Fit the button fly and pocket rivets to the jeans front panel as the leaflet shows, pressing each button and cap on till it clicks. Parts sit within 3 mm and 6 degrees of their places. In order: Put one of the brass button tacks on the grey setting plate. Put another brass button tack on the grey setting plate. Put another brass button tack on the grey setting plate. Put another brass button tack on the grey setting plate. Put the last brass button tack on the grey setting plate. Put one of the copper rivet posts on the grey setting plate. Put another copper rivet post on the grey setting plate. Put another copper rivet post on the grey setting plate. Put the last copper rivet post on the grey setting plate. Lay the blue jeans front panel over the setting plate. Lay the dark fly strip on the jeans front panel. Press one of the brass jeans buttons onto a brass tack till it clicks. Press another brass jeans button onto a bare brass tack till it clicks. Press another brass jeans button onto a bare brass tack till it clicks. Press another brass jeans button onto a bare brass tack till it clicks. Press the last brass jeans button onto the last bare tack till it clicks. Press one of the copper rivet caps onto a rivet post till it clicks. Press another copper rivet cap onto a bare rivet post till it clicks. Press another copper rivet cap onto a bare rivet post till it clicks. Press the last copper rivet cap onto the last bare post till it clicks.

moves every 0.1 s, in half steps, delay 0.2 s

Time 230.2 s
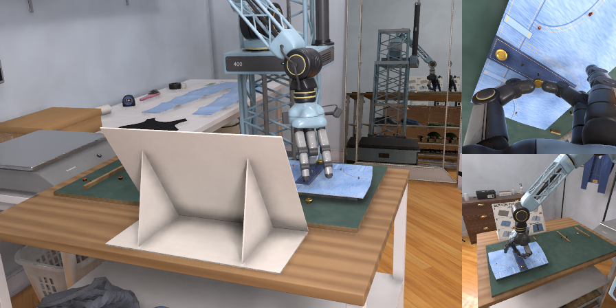C517 R547616593501600492509491401010t500481658i530597676m500515661r470595676e485467658

R507502501
R503504501
R500506500
R500506500
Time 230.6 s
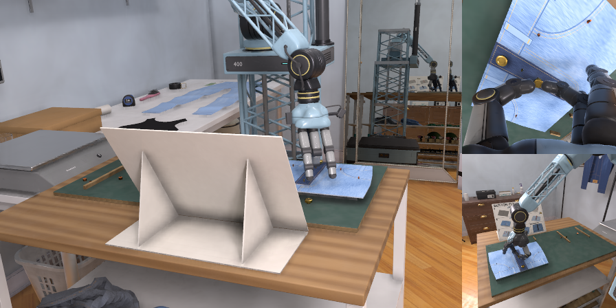C517 R549616593501600492509491401010t500481658i530597676m500515661r470595676e486468657

R501506502
R501504502
R500504500
R500504500
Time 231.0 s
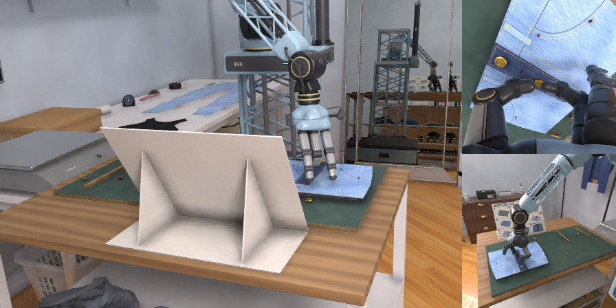C517 R549617594501600492509491401010t500481658i530597676m500515661r470595676e486468657

R500506500
Re499506498
R500504500
R498504501
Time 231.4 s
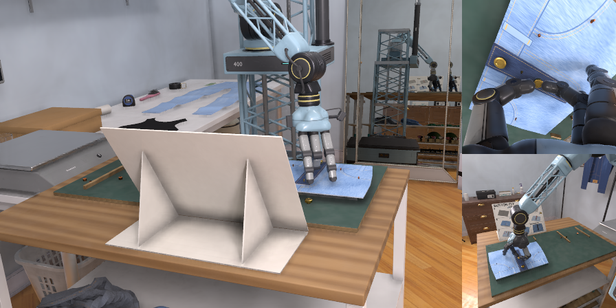C517 R549618593501600492509492401010t500481658i530597676m500515661r470595676e487469656

R498506501
R500508500
R500498500
hold
